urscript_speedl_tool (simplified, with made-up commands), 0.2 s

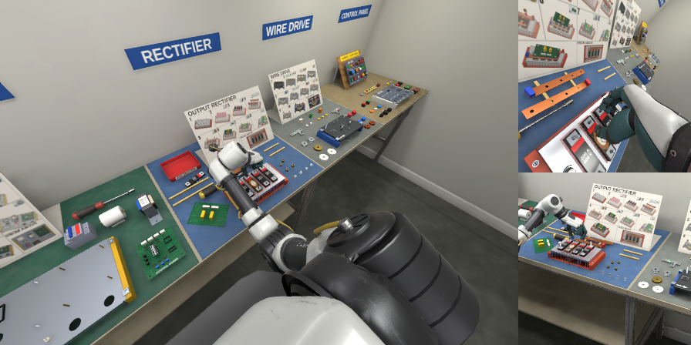R -42 592 541, 1 100 5, 46 -5 88, 31, tips 15 24 124, 24 69 125, 6 70 126, -10 40 66, -22 39 59. Base. Head -39 48. Camera 698, 0 75 67, 100 0 0

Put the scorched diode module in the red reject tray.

speedl(in_tool([-0.089, -0.069, 0.004, -0.03, -0.04, 1.22]), a=5)
rq_move(172)
set_thumb([0.000, 0.000, 0.000])
set_index([0.000, 0.000, 0.000])
set_middle([0.000, 0.000, 0.000])
set_ring([0.000, 0.000, 0.000])
set_little([0.000, 0.000, 0.000])
set_base([0.000, 0.000, 0.00])
set_head([0.00, 0.00])
